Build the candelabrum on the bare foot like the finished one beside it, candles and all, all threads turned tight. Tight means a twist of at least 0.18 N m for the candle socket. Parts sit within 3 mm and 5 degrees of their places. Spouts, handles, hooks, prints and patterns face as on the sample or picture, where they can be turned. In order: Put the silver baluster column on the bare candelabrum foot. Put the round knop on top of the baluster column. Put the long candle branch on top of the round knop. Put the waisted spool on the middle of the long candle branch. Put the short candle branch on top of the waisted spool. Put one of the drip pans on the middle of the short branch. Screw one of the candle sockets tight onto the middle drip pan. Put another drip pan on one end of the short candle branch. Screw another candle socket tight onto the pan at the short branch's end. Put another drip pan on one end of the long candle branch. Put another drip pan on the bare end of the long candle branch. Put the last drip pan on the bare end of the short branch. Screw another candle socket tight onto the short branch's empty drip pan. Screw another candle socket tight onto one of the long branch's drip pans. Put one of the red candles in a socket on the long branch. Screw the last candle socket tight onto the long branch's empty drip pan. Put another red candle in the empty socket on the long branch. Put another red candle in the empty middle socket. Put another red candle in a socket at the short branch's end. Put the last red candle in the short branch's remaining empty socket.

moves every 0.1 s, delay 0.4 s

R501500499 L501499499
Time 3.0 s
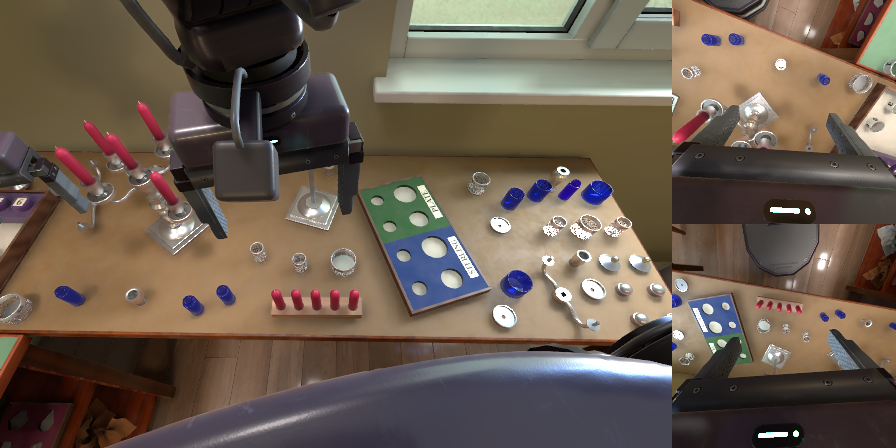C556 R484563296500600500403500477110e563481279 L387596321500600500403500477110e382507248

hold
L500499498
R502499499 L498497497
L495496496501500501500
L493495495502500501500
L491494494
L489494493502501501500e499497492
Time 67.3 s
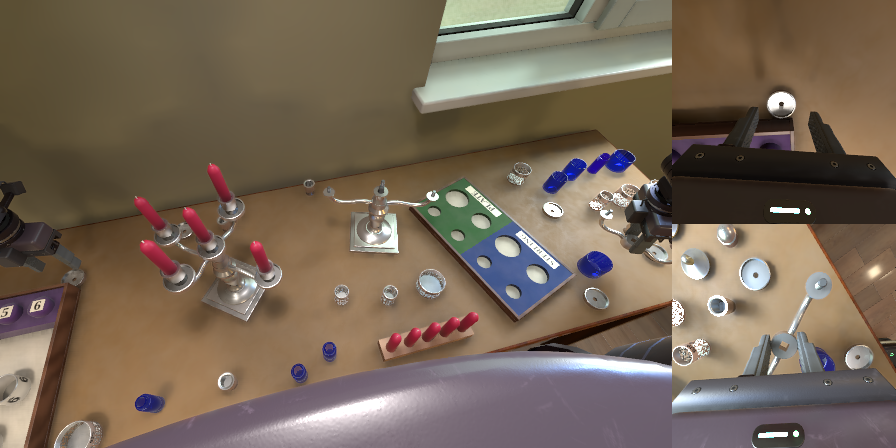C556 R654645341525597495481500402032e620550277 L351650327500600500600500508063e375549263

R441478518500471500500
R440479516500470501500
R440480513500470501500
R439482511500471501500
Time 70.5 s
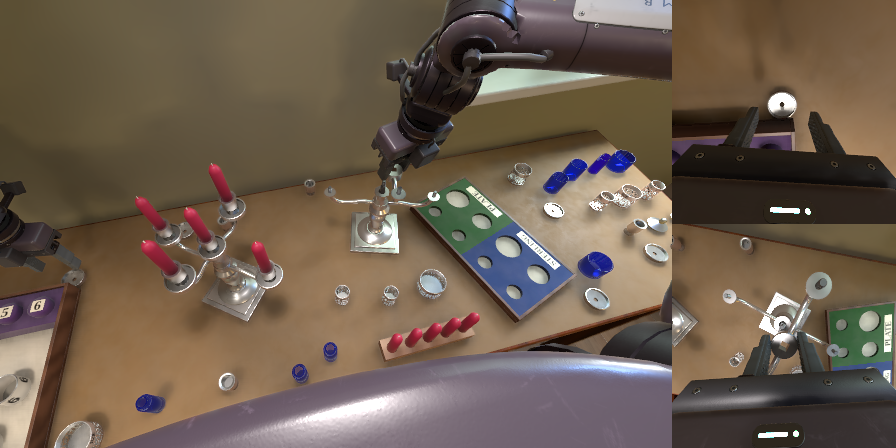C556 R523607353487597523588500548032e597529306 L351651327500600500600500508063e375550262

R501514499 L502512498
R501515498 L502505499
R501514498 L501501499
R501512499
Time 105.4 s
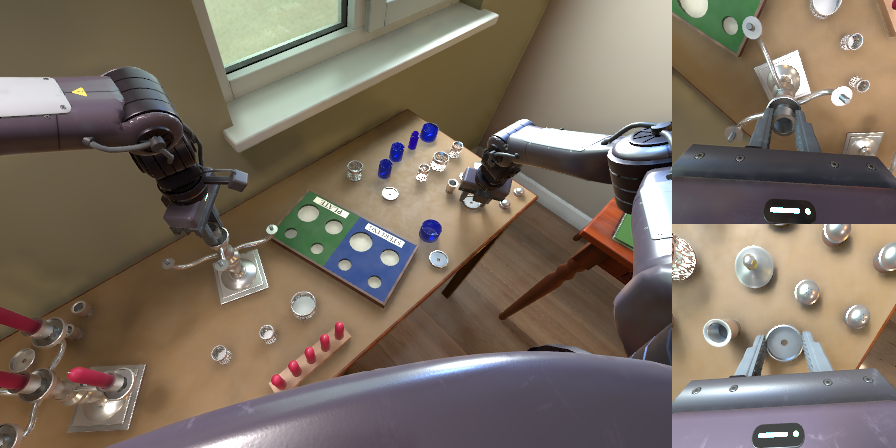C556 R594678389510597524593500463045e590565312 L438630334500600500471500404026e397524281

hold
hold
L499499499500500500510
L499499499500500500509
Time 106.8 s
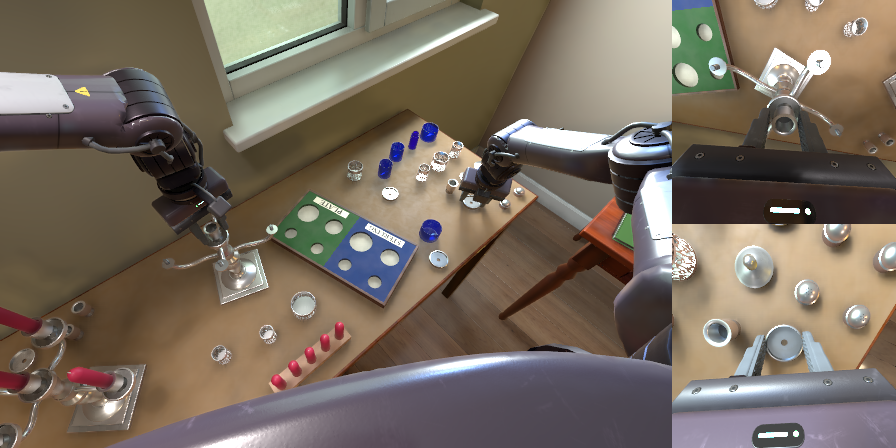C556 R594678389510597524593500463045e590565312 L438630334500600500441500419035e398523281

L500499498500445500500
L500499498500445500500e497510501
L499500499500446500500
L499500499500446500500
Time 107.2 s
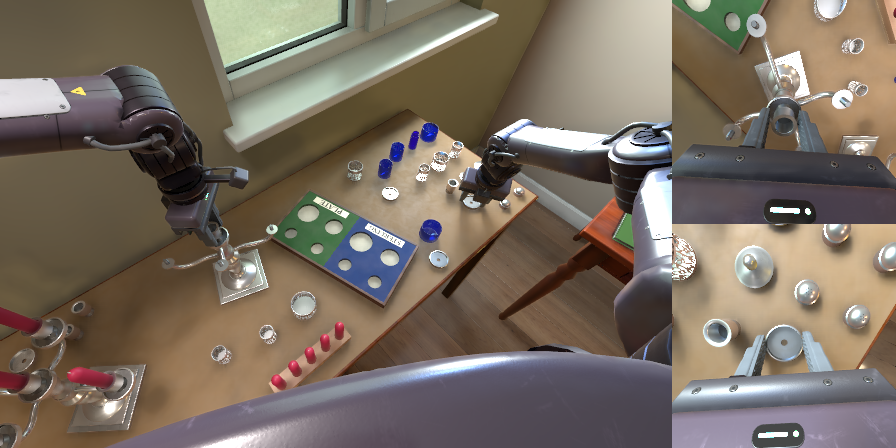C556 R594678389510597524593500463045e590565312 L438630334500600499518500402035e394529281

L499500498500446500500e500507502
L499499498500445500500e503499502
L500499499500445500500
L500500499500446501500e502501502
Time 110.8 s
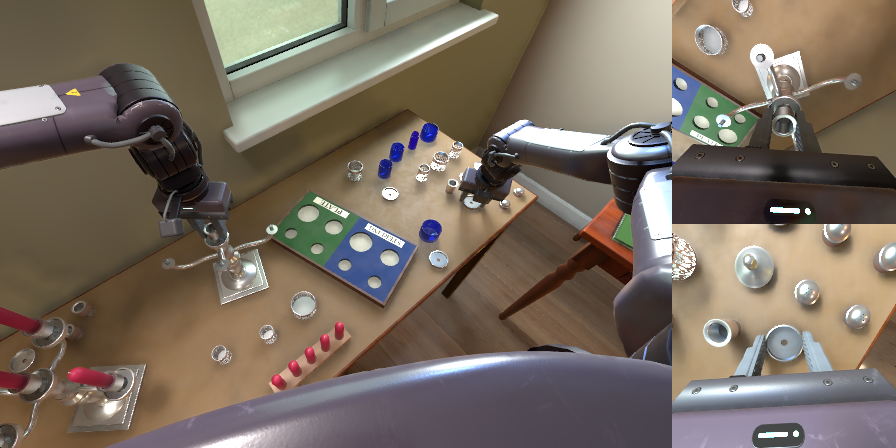C556 R594678389510597524593500462045e590565312 L438630334499600500403499523026e392534281

L499499499500554500500e508488502
L499500499500555500500
L499500499500555500500e505495502
L499500499500555500500
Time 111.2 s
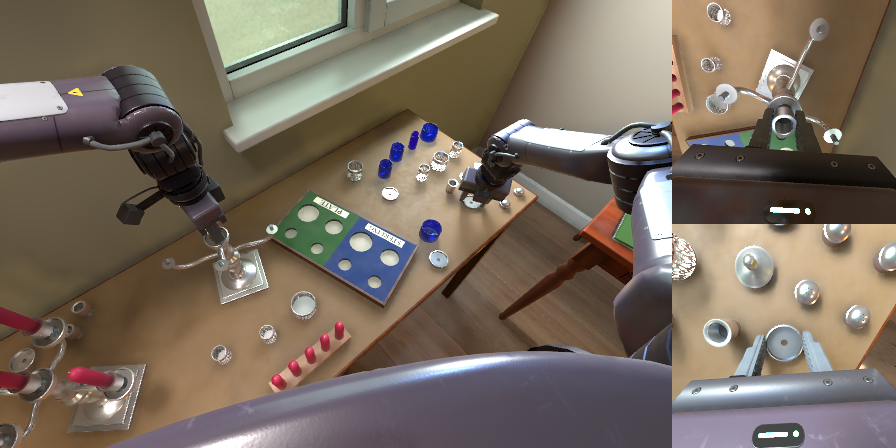C556 R594678389510597524593500463045e590565312 L438630334500600501451499587026e394529281

L499500499500554500500e502501502
L499500499500554500500
L499500499500554500500e501505503
L499500499500555500500
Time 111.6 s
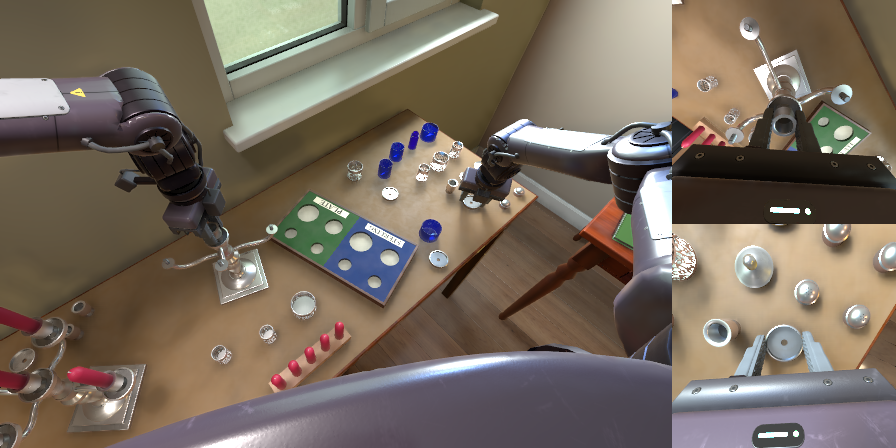C556 R594678389510597524593500462045e590565312 L438630334500600500532499595026e396525281

L499500499500555500500e503502503
L499500499500555500500
L499500499500554500500e503502503
L499500499500554500500
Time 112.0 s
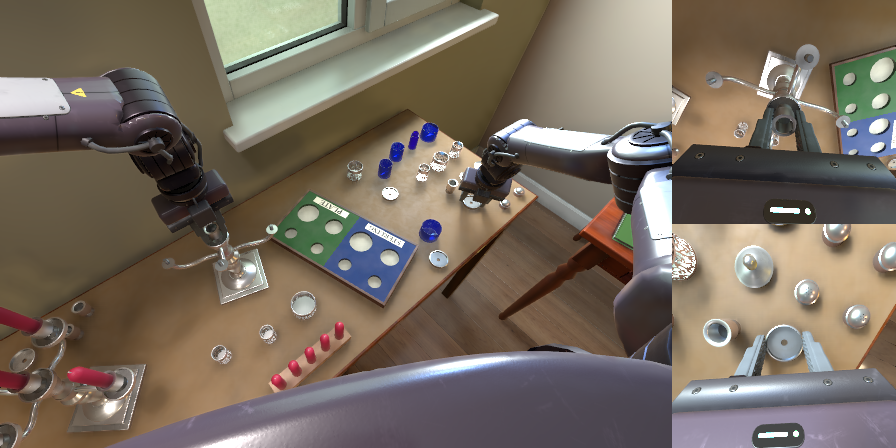C556 R594678389510597524593500463045e590565312 L438630334500600500591500541026e396525281

L499500499500555500500e502503503
L499500499500555500500e501505503
L499500499500554500500e501503502
L499500499500555500500e502501502
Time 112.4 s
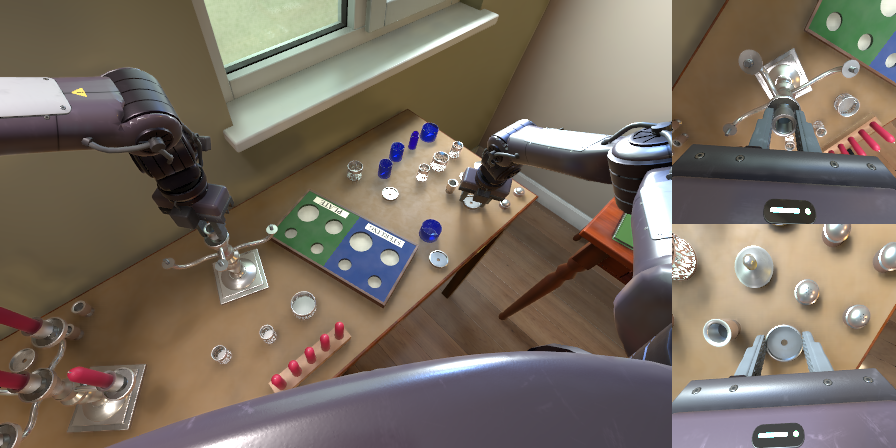C556 R594678389510597524593500463045e590565312 L438630334500600500592500460026e397524281

L499500499500555500500e502501502
L499500499500554500500
L499500499500554500500
L499500499500555500500
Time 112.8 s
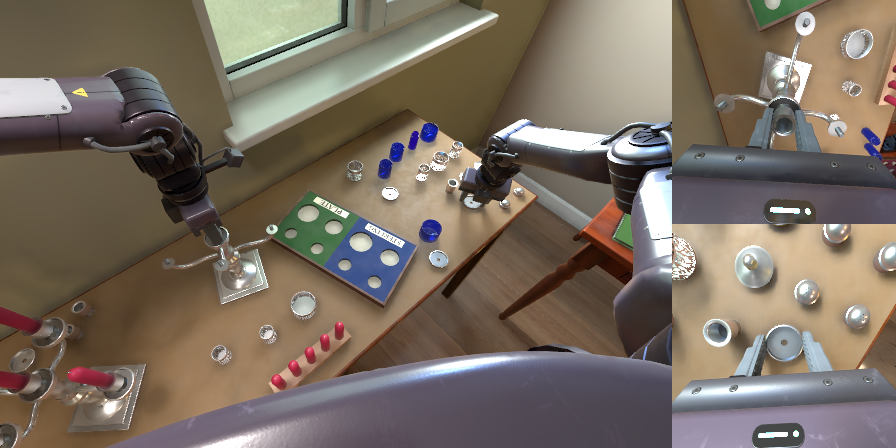C556 R594678389510597524593500463045e590565312 L438630334500600500532500405026e396525281

L499500499500543500500
L499500499500520500500
L499500499500505500500
hold
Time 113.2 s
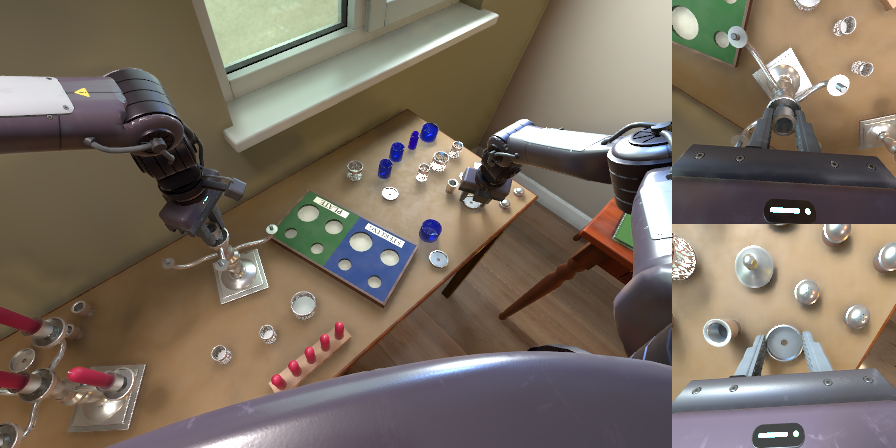C556 R594678389510597524593500462045e590565312 L438630334500600500452500412026e399522282

hold
L499500499500500500510
L499500499500500500509
hold
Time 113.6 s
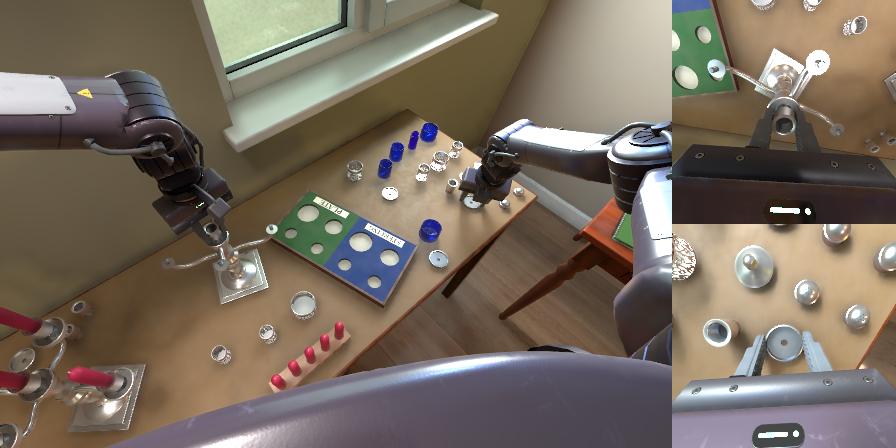C556 R594678389510597524593500462045e590565312 L438630334500600500430500429026e400520282

hold
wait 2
L500499498500491500500
L500499498500475500500
L499499498500464500500
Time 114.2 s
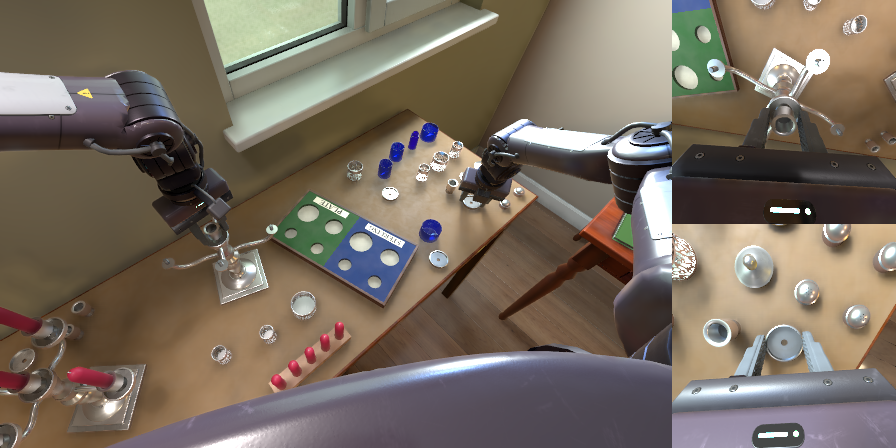C556 R594678389510597524593500463045e590565312 L438630334500600500430500429035e400521282

L499500499500460500500
L499500499500460500500
L499500498500460500500
L499499498501469500500
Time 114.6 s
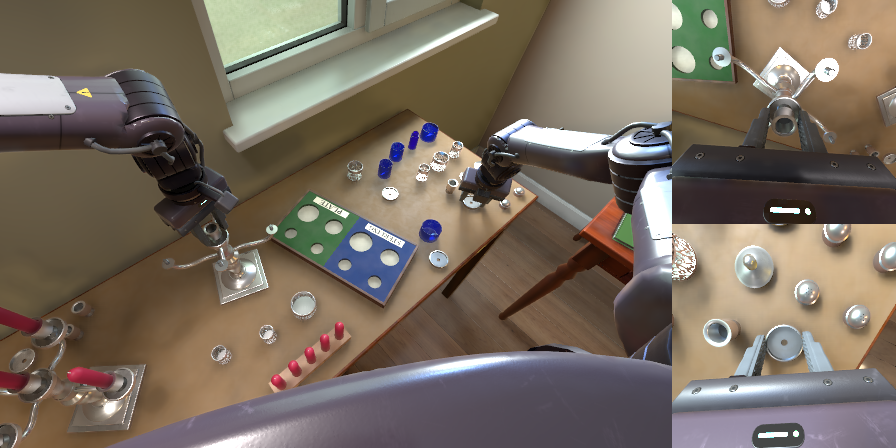C556 R594678389510597524593500463045e590565312 L438630333500600500456499410035e398523281

L499499498500486500500
L500499499500497500500
L500500499
L500500499500500500465
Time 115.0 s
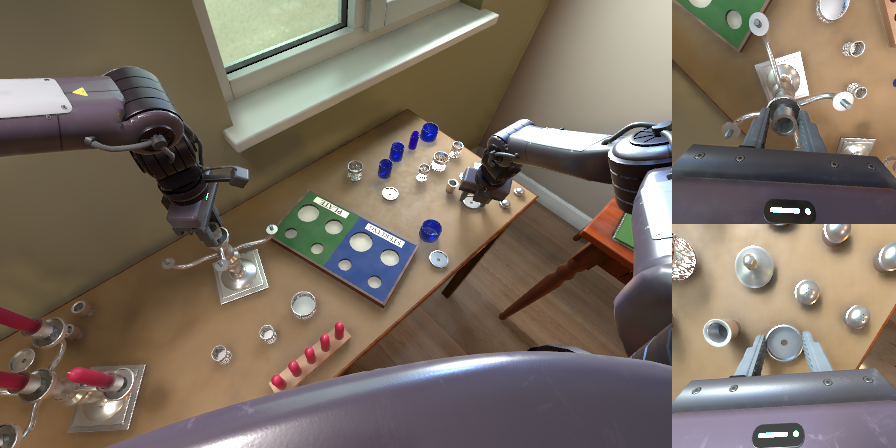C556 R594678389510597524593500463045e590565312 L438630333500600500510500401035e395527281

hold
hold
hold
hold
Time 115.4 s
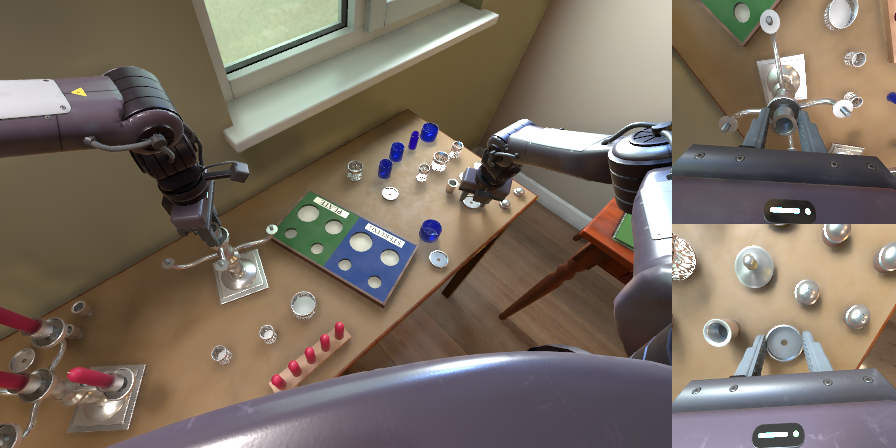C556 R594678389510597524593500463045e590565312 L438630333500600499513499401035e395527281

hold
L499500499501508500500
L499500499501522500500e506493502
L499499499500532500500
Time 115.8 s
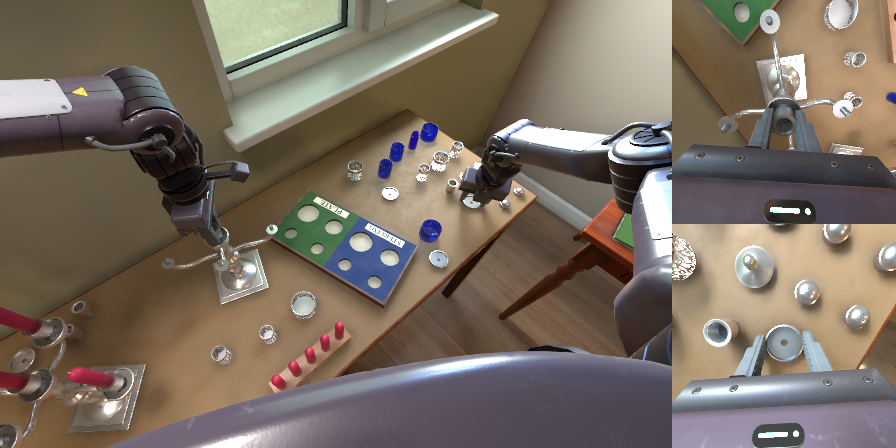C556 R594678389510597524593500463045e590565312 L438630333500600499513499401026e396527281

L499499499500534500500
L499499499500527500500
L499499499500513500500
hold
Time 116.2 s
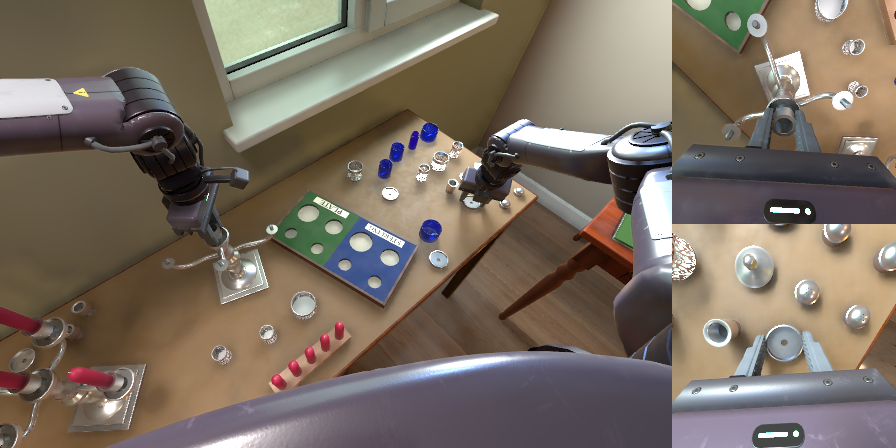C556 R594678389510597524593500462045e590565312 L438630334500600500485500401026e397525282

hold
L499499499500501500513
hold
hold
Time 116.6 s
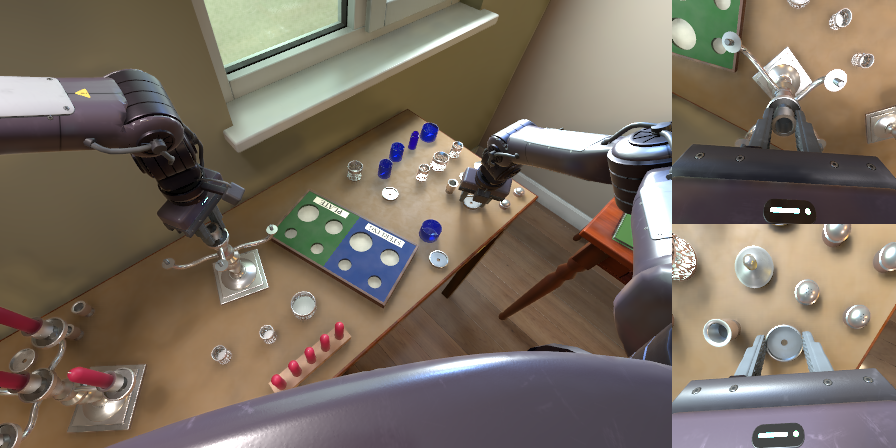C556 R594678389510597524593500463045e590565312 L438630334500600500462500407026e398523281

hold
L499500498
hold
R499492499 L500492498
R499480499 L500479498
R490470496500497500500 L493470496500490500504
R473465491500492500500 L481470490500474500500
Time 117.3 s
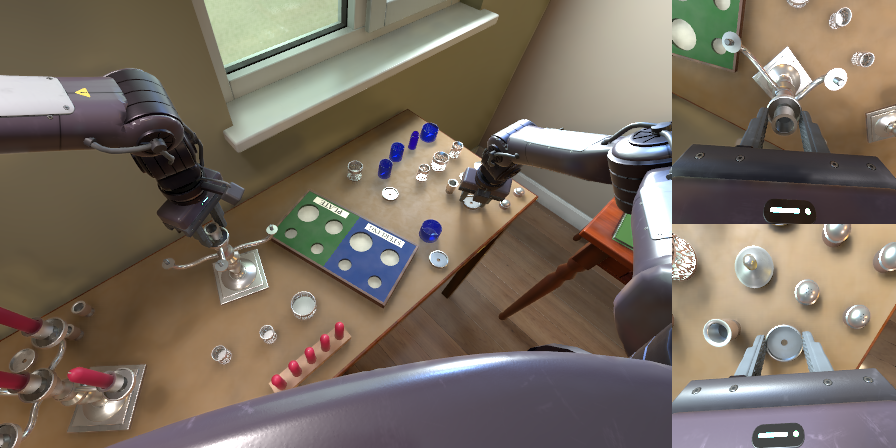C556 R594678389510597524593500463045e590565312 L438630334499600500462500408039e398523281

R458465487500488500500 L469475485500461500500
R450466485500486500500 L462482483500455500500
R446469484500485500500 L459488483500453500500e476504474
R445472484500485500500e496485504 L459492482500452500500e478505474
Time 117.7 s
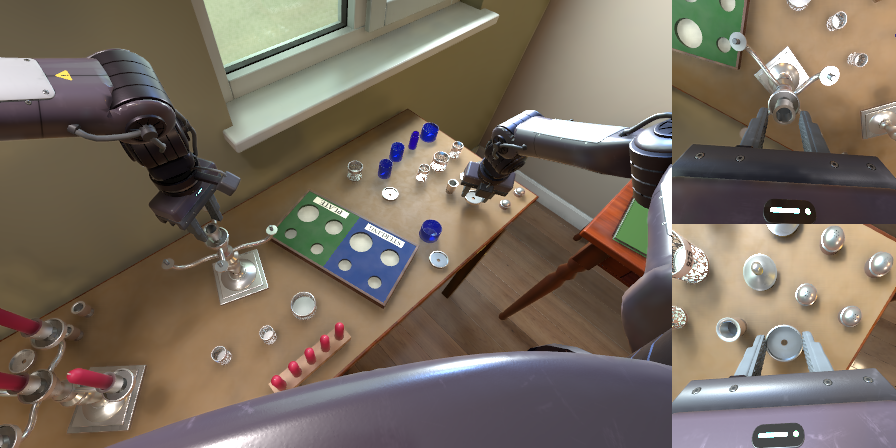C556 R591669388509597524594500466045e595557309 L435621332499600500473500404039e393519275

R445475484500485500500 L460496482500452500500e479508474
R444476484500485500500 L459499481500452500500
R443477483499485500500 L458502481500452500500
R442478483499485501500 L459505482500452500500
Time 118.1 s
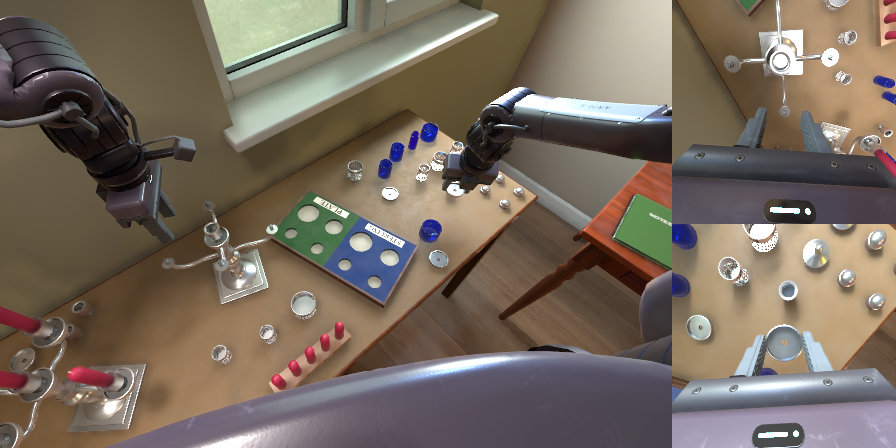C556 R569655383504596526599500487045e599549308 L419613326500600500540500408043e382520263

R442480483500485501500 L460510482499452500500
R442481483500485500500e474490516 L461513482499452501500e489515480
R442482483500485500500e470489517 L463517483500452501500e492512482
R442483483500485500500 L464520484500452501500
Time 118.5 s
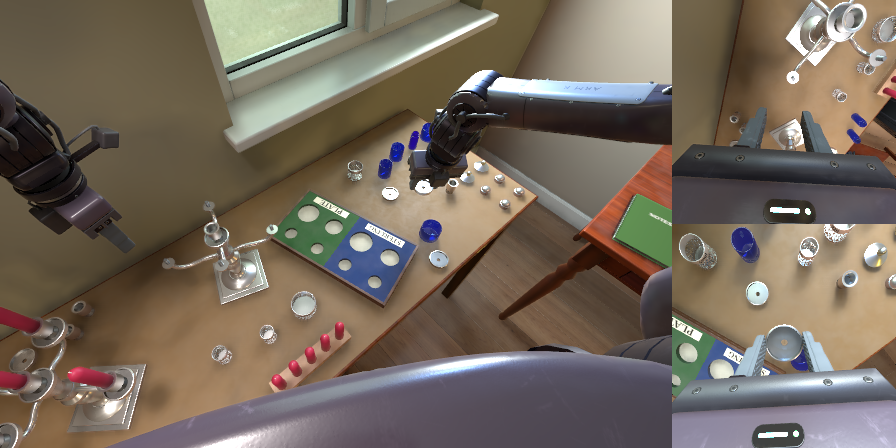C556 R544645376498597526599500510045e594545311 L401614319501600500591499459043e373527250

R442483482500485500500 L466523485500452500500
R442484482500485500500 L468526485500452500500
R442485483500485501500 L470528486500452501500
R443485483500485501500e457492510 L472530487500452501500
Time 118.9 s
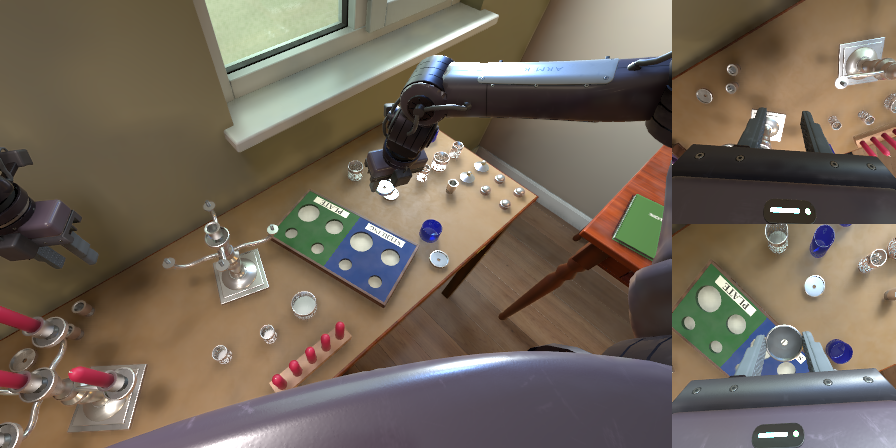C556 R519637369492596525594500533045e582541318 L384620312501600500595500531043e369533241

R443485482500484500500 L475532489500452501500
R443485482500485500500 L477534489500452501500
R442486482500485501500 L479536490501452500500
R443485482500485501500 L481537491501452500500e499519504
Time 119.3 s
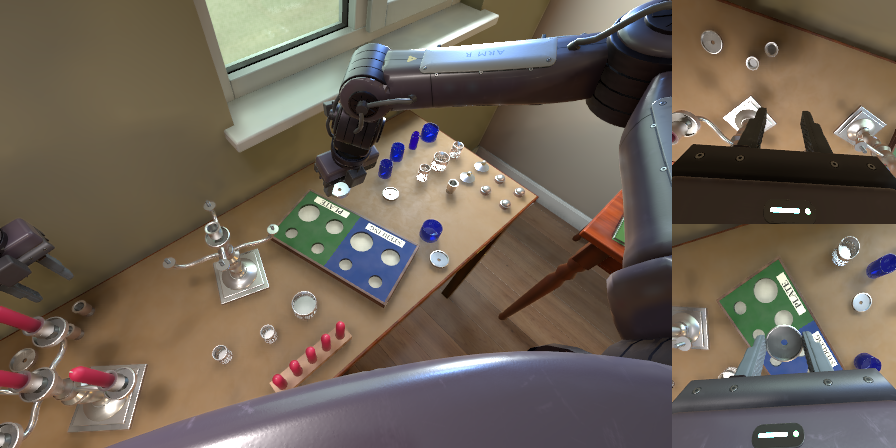C556 R493630362486596522584500554045e566538323 L370633306501600500549500587043e367541235

R444485482500485501500 L484537491500454500500
R444485483500485500500 L486536492500456501500
R450486485500487500500 L491526495500467501500
R461489487500490501500 L497511497500484500500
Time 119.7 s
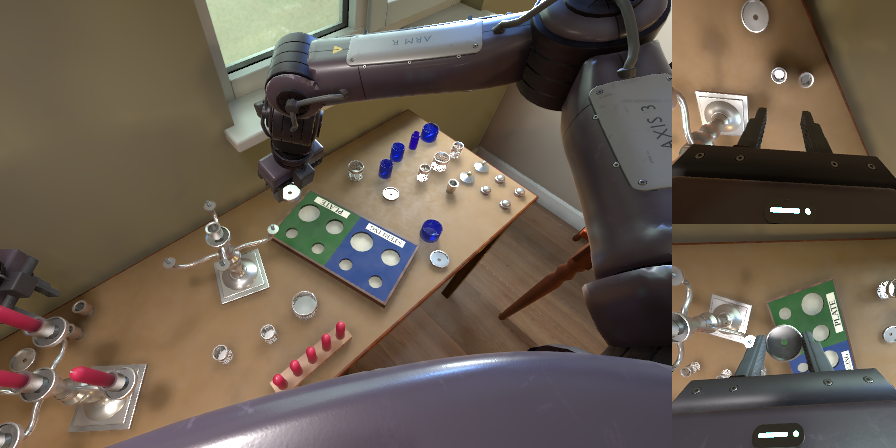C556 R466624355481596518569500572045e546536324 L360649301501600500478500597043e367548235

R476492491500493501500 L500501499
R492495496
L503498499
hold
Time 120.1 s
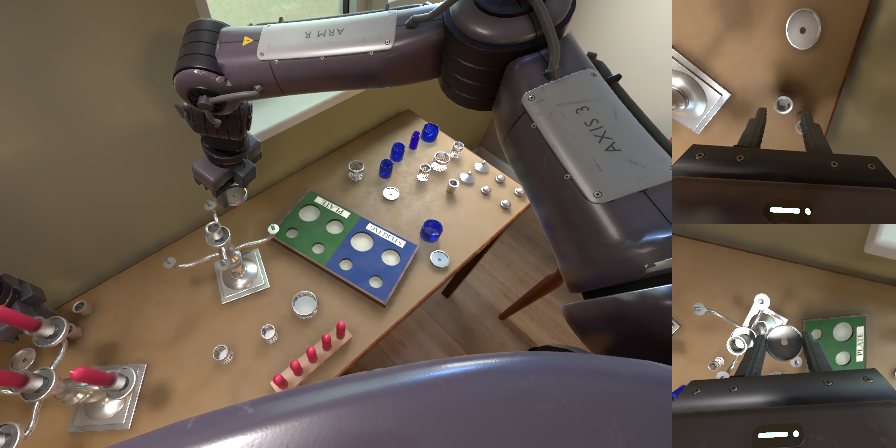C556 R443618348478597514553500585045e528534320 L354663299500600500429500571043e368552237

hold
hold
R501500498
R502500499
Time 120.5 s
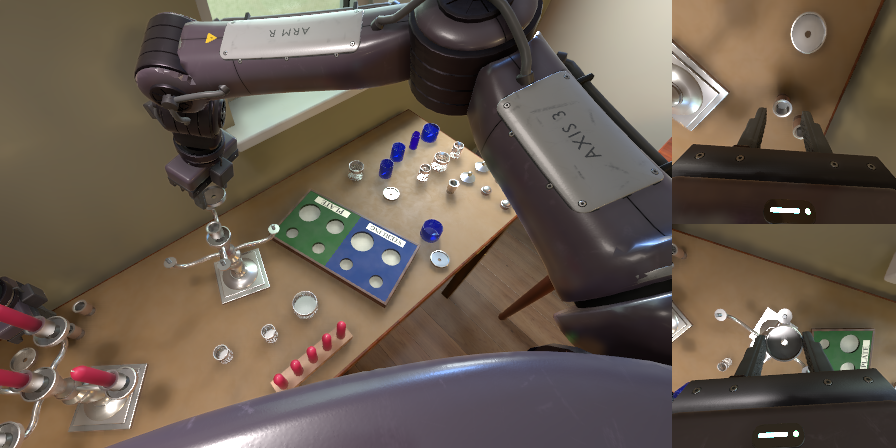C556 R438616347477597513549500587045e525534320 L354663299500600500428500570043e367552237

hold
hold
hold
hold
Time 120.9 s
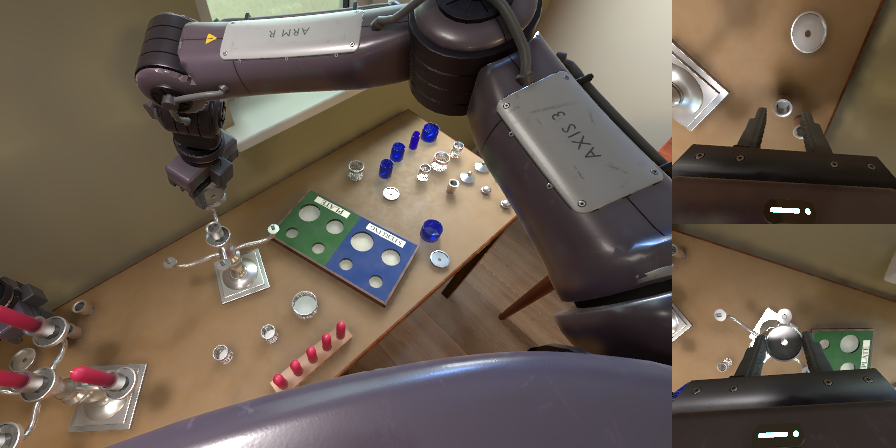C556 R438617347477597513549500587045e526534320 L354663299500600500429500570043e367552237

R495504503501500500500 L501508499
R488509507 L502518500
R485511509 L503523500
R487510508 L502522499500500501500
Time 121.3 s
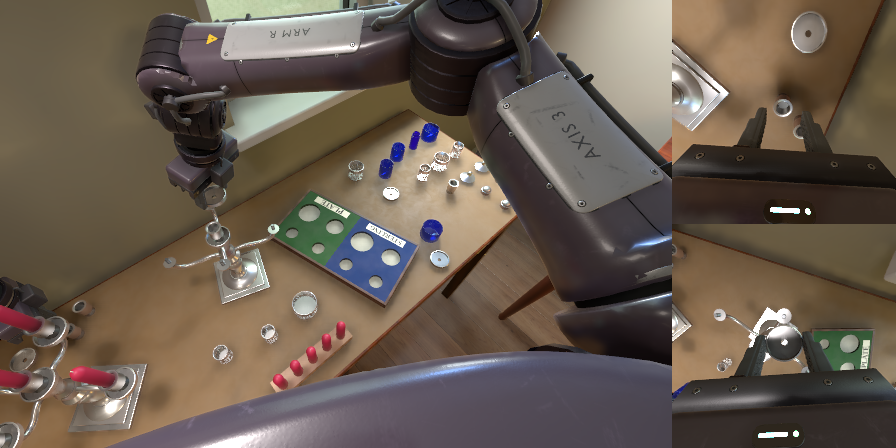C556 R438617347477597513549500587045e525534320 L354663299500600500429500570043e367552237

R494510504 L502517499
R500509500 L502511499
R503509499 L502504499
R503510499
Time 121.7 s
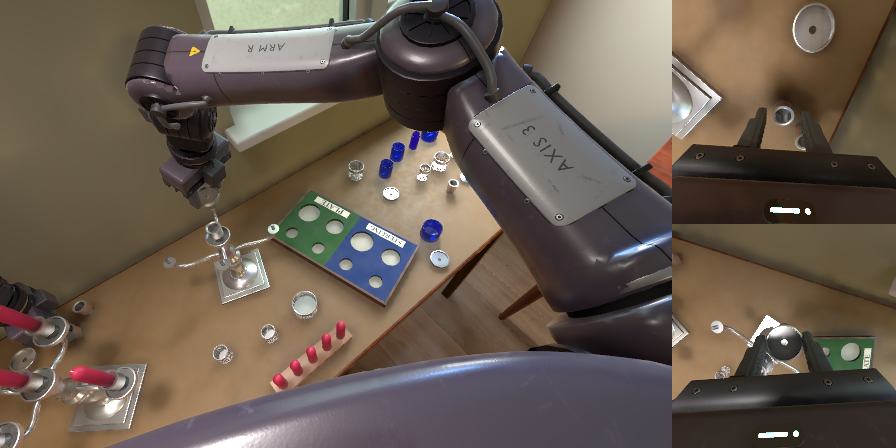C556 R433621351478597513549500587045e518537317 L355672299500600500429500570043e369556241

R501510499 L501499499
R501508499
hold
hold
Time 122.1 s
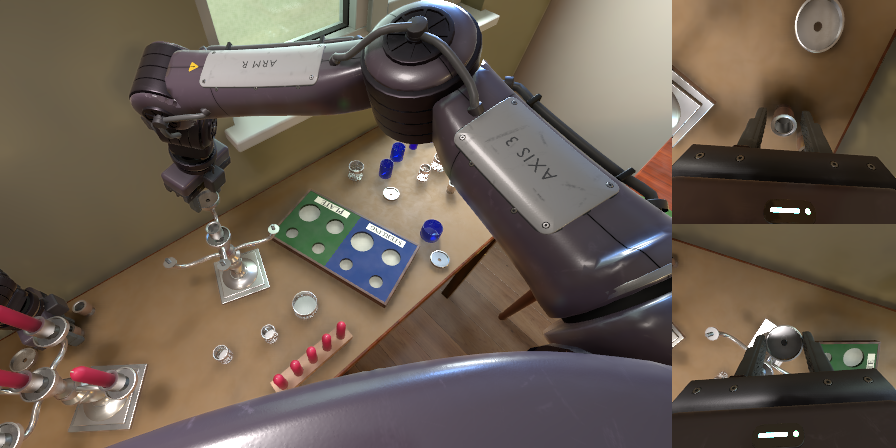C556 R432626351477596513549500587045e516540317 L355675299500600500429500570043e369557243

R502501499 L501499499500500500492
hold
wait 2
L501498500500500500492
hold
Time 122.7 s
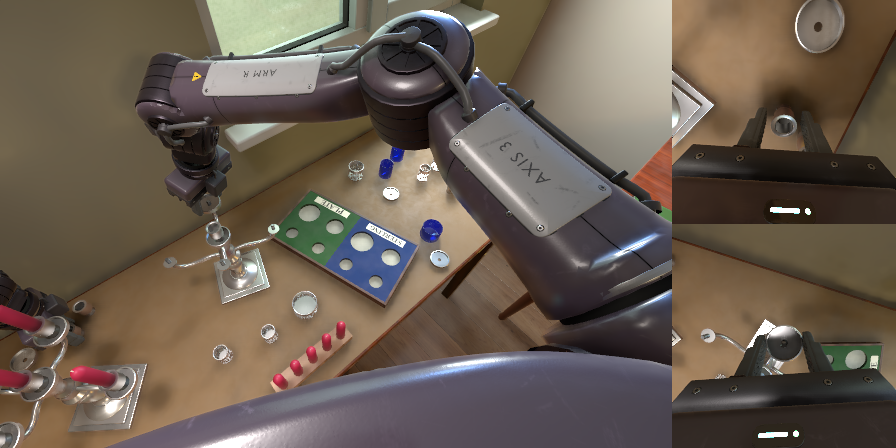C556 R432628351477596513549500587045e516541317 L355676299500600500429500570043e369557243

L501499500500500500492
L501499499
hold
hold
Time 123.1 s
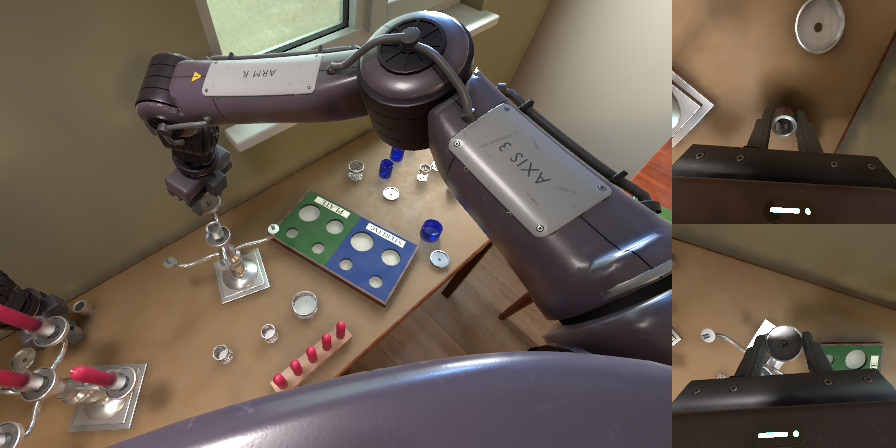C556 R432628352477596513549500587045e516541317 L355675299500600500429500570027e369557243

L501499499500500500492
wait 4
L502499499
hold
hold
hold
R502501499500500500513 L502499500500500500490
hold
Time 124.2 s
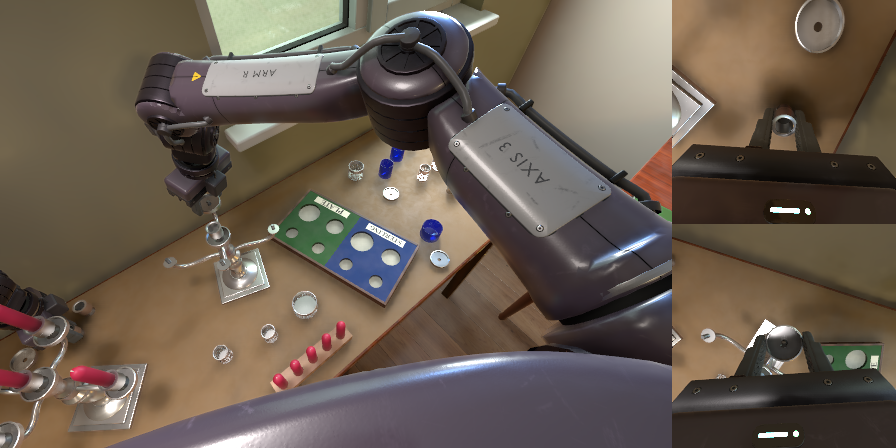C556 R432628351477596513549500587045e516541317 L355675299500600500429500570025e369557243

hold
L501499499
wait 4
R502501498
hold
R502492499500500500504 L501492499
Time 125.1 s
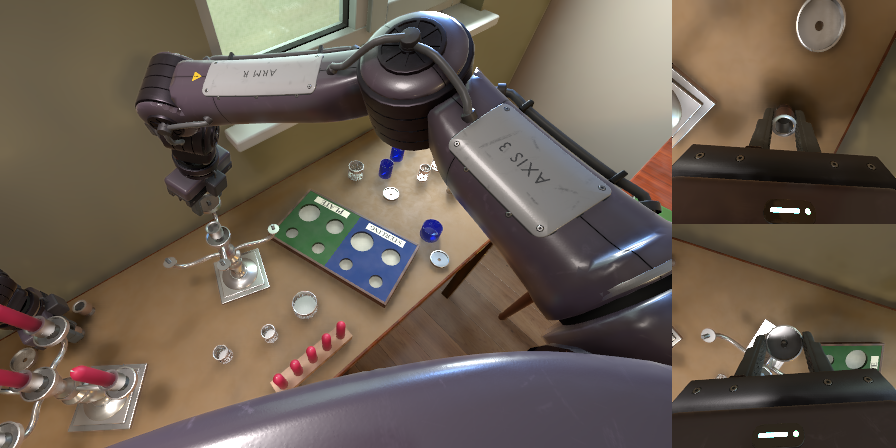C556 R432628352477596513549500587045e516541317 L355675299500600500429500570025e369557243

R502481499 L501479499e498491497
R514473498500500499500 L502462501501496500500e496486490
R534472497499500498500 L505448502500489500500e497484484
R551480497498500498500 L511440505500483500500e497485486
